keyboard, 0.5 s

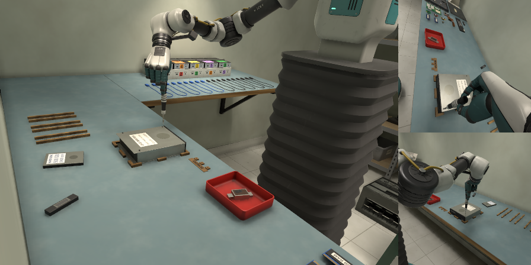R -95 254 917, 5 100 0, -5 0 -100, 5, tips 15 32 124, 16 60 125, 6 44 66, -10 40 59, -20 38 54. Base. Camera 1226, 4 40 92, 100 -9 0

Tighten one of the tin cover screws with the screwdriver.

> r1 s4 q38 x5
